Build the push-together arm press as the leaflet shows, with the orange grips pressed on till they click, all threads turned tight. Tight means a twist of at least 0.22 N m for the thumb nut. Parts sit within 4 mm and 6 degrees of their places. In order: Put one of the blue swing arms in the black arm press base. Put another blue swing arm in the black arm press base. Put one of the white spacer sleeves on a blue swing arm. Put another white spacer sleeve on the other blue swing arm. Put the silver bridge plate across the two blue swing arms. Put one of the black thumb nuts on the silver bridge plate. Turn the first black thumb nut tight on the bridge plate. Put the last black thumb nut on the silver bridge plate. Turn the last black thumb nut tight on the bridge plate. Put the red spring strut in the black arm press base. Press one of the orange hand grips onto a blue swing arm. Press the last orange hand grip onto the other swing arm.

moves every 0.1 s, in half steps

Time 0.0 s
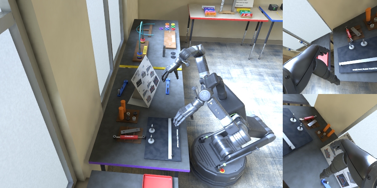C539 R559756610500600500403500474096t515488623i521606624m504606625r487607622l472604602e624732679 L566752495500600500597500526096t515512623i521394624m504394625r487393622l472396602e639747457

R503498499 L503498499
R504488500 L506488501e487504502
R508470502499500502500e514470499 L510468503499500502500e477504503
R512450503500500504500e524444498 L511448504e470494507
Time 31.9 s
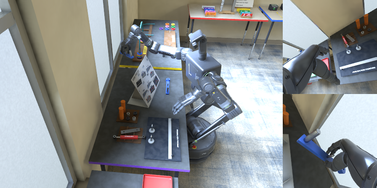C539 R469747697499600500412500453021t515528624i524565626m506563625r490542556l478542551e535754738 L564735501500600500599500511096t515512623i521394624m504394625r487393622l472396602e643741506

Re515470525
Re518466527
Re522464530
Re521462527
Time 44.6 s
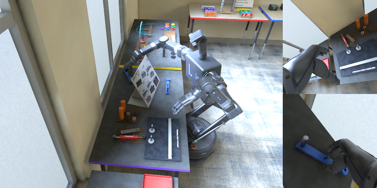C539 R469820720500600500404500472041t515520624i523576625m506576625r490540565l478539559e560752763 L564735501500600500599500511096t515512623i521394624m504394625r487393622l472396602e643741506

R503532499t500498500i500499500m500499500r500500501l501500501
R502516501t500505500i500498500m500498500l501500500
Rt500497501i500500501m500501501
hold
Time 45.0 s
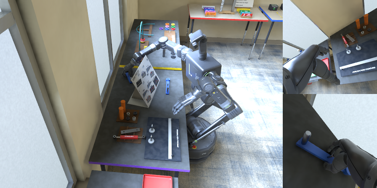C539 R469824720500600500404500472038t515521624i523574625m506575625r490540566l479539559e559753762 L564735501500600500599500511096t515512623i521394624m504394625r487393622l472396602e643741506

hold
Rt499497500
Rt500504500i500494500m500495500
hold
Ri500494500m500495500
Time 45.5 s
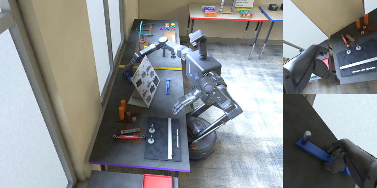C539 R469824720500600500404500472033t515522625i523569626m506571625r490540566l479539559e559753762 L564735501500600500599500511096t515512623i521394624m504394625r487393622l472396602e643741506

Rt500505500i500494500m500495500
Rt500505500i500494500m500495500
Rt500505500i500494500m500495500
Rt500506500i500499500m500495500
Rt500502499m500495499
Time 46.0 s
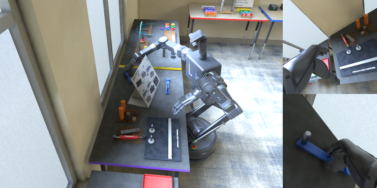C539 R469824720500600500404500472025t515524625i524565626m506565626r490540566l479539559e559753762 L564735501500600500599500511096t515512623i521394624m504394625r487393622l472396602e643741506

Rt500508498i500494499m500497499
Rt501519495i499488497m500493497r500500498l500500498
Rt502529490i498484494m499488494r500500497
Rt503532489i497483494m499487494r500500497l500500497
R503494499t503532488m499487494r500500497
